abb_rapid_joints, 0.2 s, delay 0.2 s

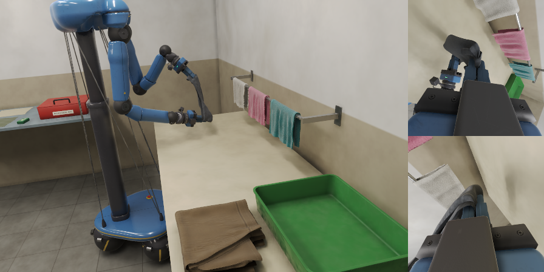R joints -24 -14 84 -120 -11 -131, 508 -66 116, 94 24 -24, -29 21 -93, 7. L joints -33 5 138 -9 -100 65, 465 6 381, 65 -24 -73, 39 -72 58, 7. Torso joints 787. Base. Camera 159 -1850 702, 17 92 -36, 97 -21 -7
T_ROB_R: MoveAbsJ [-23.8,-13.6,84.3,-120.3,-10.7,-130.7], vmax, fine, tool0;
T_ROB_R: g_MoveTo 7.1;
T_ROB_L: MoveAbsJ [-33.0,4.7,138.3,-8.9,-100.0,65.2], vmax, fine, tool0;
T_ROB_L: g_MoveTo 6.8;
Set_torso [786.9];
Set_base [0.0,0.0,0.0];

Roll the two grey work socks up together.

T_ROB_R: MoveAbsJ [-24.2,-13.7,84.9,-112.0,-10.9,-123.9], vmax, fine, tool0;
T_ROB_R: g_MoveTo 1.5;
T_ROB_L: MoveAbsJ [-34.0,0.9,140.0,-10.1,-98.9,67.7], vmax, fine, tool0;
T_ROB_L: g_MoveTo 0.0;
